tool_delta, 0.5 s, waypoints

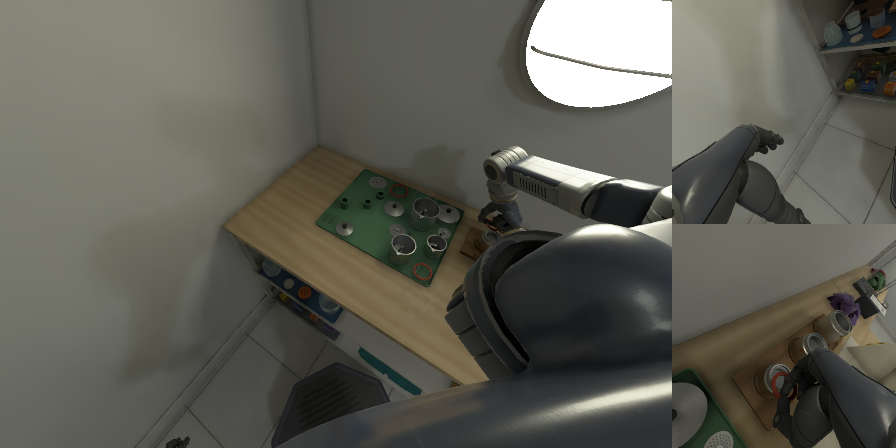R 458 587 440, -21 98 5, 94 21 -25, 0, tips 17 37 106, 19 52 108, 6 45 62, -10 42 56, -22 42 51. L -376 860 -126, 0 100 0, 50 0 -87, 96, tips 15 12 123, 21 -106 124, 4 -106 125, -13 -107 122, -28 -104 102. Base. Camera 1494, 0 80 60, 100 0 0

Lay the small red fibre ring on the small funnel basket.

R494513507500501505500t501505497i501494497m500500500r499500501l500500500 L500500501500500500500 B500500500
